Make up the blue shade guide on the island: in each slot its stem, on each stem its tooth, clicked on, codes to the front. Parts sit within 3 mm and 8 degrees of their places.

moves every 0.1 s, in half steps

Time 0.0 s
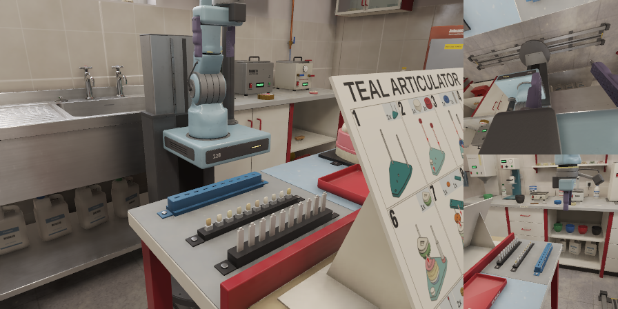C519 R497503432500600500421500439072e485432511

hold
B500497500
B500488500
B500476500
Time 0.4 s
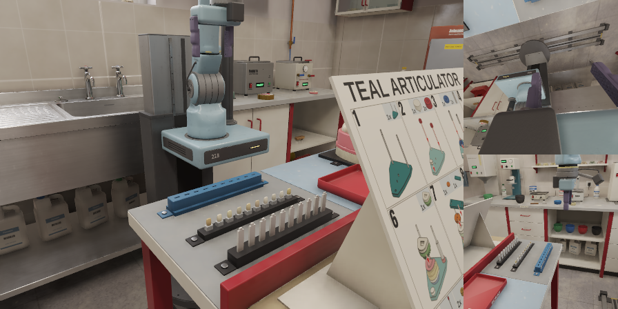C519 R494503431500600500421499439072e483432509

B500463500
B500454501
B500447501
B500442501
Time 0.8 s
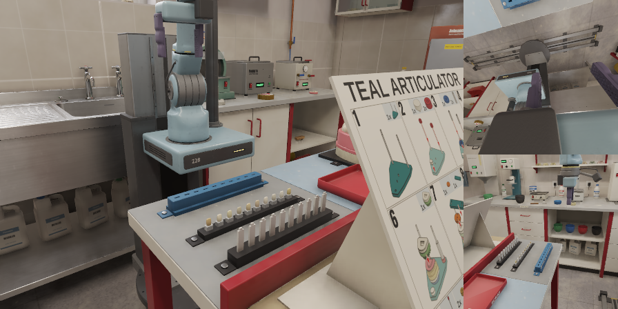C519 R478503418500600500421500439072e468432498

B500438500
B500437500
B500440500
B500445501
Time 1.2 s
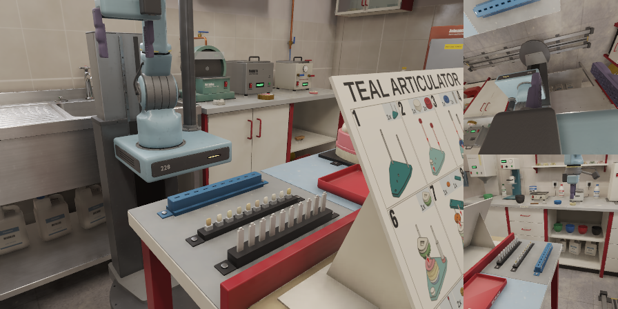C519 R456503401500600500421500439072e447432481

B500452501
B500460501
B500469500
B500482500
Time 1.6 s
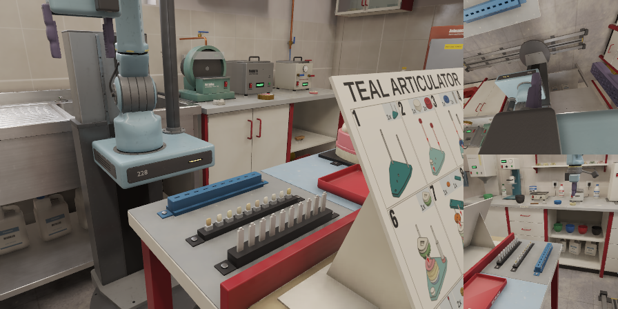C519 R443503391500600500421500439072e433432470

B500493500
hold
hold
hold
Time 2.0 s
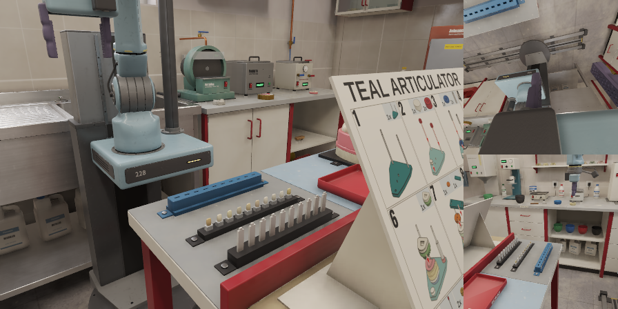C519 R443503391500600500421500439072e431432469

hold
R512514504498500499500
R527530510496500498500
R543550516496500495500
